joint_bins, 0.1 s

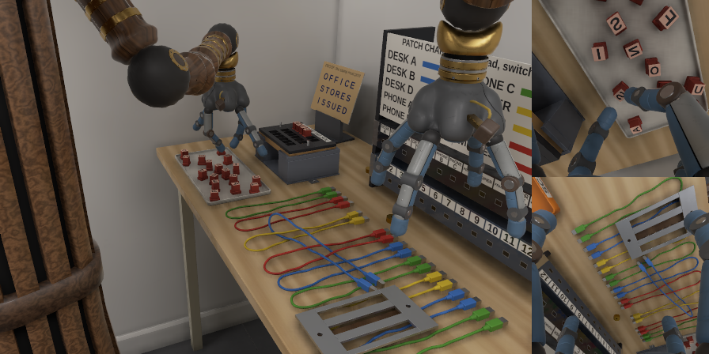R joints 100 91 -122 133 68 -66 -53, 359 -498 217, 0 0 -100, 0 100 0, 195, tips 0 -110 179, 109 0 179, 0 109 179, -109 0 179. L joints -77 41 108 110 -38 -95 -39, 522 209 65, 0 -1 -100, -100 0 0, 21, tips 0 21 179, 146 0 158, 0 -20 179, -144 0 159. Torso joints 517. Camera -273 -792 550, 62 66 -42, 73 -69 0

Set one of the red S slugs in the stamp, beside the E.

128 128 128 128 128 128 128 255 128 128 128 128 128 128 128 128 128 128 128 128 128 128 128 127 128 129 128 28 128 128 128 128 128 128 128 128 128 128 128 128 128
